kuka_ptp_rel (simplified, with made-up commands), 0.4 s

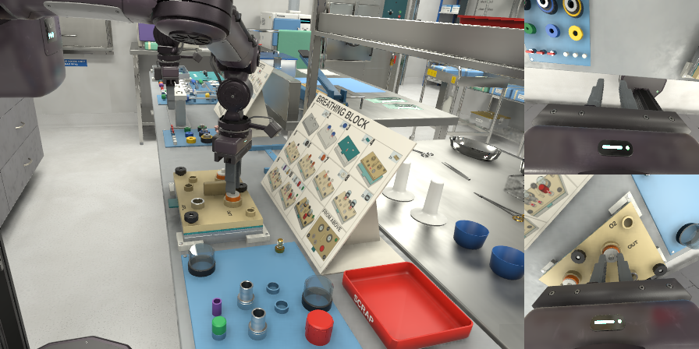R joints 89 22 -108 92 -71 -1 12, 470 -73 948, 0 0 -100, -53 -85 0, 18. L joints 119 85 -127 118 -82 -1 -58, 368 389 1021, 0 0 -100, 0 -100 0, 27. Torso joints 834. Base. Camera 297 -837 1321, 27 87 -40, 96 -28 6

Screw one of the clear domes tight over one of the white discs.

R: PTP_REL {A1 7.08, A2 10.00, A3 -6.42, A4 13.05, A5 3.39, A6 1.05, A7 -15.27}
L: PTP_REL {A1 0.01, A2 -0.09, A3 0.01, A4 0.07, A5 -0.02, A6 0.01, A7 0.15}
